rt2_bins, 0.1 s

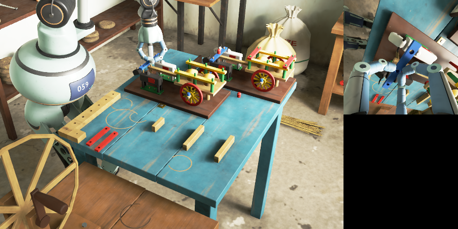R 281 136 100, 8 -5 -100, 100 -1 8, 13, tips 0 -19 132, 9 8 131, -10 8 130. Base. Camera 1051 -1023 849, -41 70 -58, 86 51 -1

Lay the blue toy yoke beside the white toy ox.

0 127 127 127 128 128 128 254 128 128 128 128 128 128 128 128 128 128 128 128
